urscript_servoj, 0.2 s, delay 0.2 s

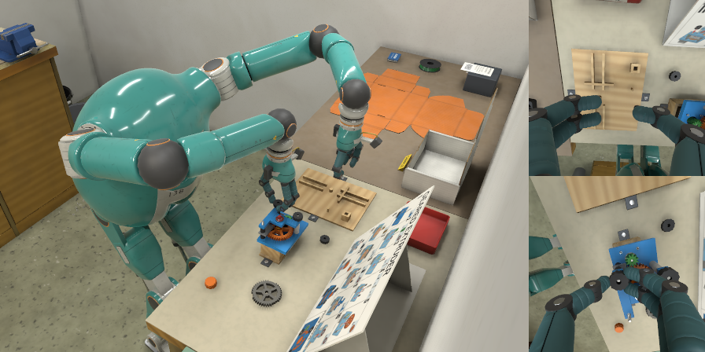R joints 133 37 -89 96 113 -80 90, 433 41 971, -1 0 -100, 100 -10 -1, 16, tips 0 -16 145, 12 17 146, -12 16 145. L joints 124 75 -89 99 -72 87 -34, 513 239 987, 0 0 -100, 11 -99 0, 36, tips 0 27 129, 12 -25 131, -12 -26 130. Torso joints 411. Base. Camera 937 -683 1783, -46 62 -64, 80 61 1
servoj([2.3229, 0.6518, -1.5516, 1.6798, 1.9645, -1.4015, 1.5635]) # right
rq_move(223) # right
set_thumb([0.000, -0.016, 0.145]) # right
set_index([0.012, 0.017, 0.146]) # right
set_middle([-0.012, 0.016, 0.145]) # right
servoj([2.1628, 1.3131, -1.5553, 1.7363, -1.2518, 1.5264, -0.5968]) # left
rq_move(183) # left
set_thumb([0.000, 0.027, 0.129]) # left
set_index([0.012, -0.025, 0.131]) # left
set_middle([-0.012, -0.026, 0.130]) # left
set_torso([0.411])
set_base([0.000, 0.000, 0.0000])

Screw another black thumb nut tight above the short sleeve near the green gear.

servoj([2.3976, 0.6475, -1.6458, 1.6714, 2.0343, -1.3320, 2.3596]) # right
rq_move(252) # right
set_thumb([0.000, -0.001, 0.138]) # right
set_index([0.012, 0.005, 0.142]) # right
set_middle([-0.012, 0.005, 0.142]) # right
servoj([2.1661, 1.3142, -1.5541, 1.7365, -1.2511, 1.5289, -0.5965]) # left
rq_move(182) # left
set_index([0.012, -0.025, 0.130]) # left
set_torso([0.410])
